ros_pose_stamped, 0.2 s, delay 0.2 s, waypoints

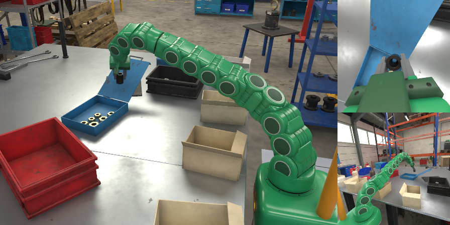R 871 -321 1087, 23 -40 -89, -93 -36 -7, 36. Camera 302 1016 1688, 20 -85 -49, -97 -24 1
pose: {position: {x: 0.8711, y: -0.3211, z: 1.0869}, orientation: {x: 0.797, y: -0.555, z: 0.215, w: 0.104}}
gripper: {position: 0.0355}

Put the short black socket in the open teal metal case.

pose: {position: {x: 0.9059, y: -0.2744, z: 1.0301}, orientation: {x: 0.761, y: -0.603, z: 0.214, w: 0.107}}
gripper: {position: 0.0000}
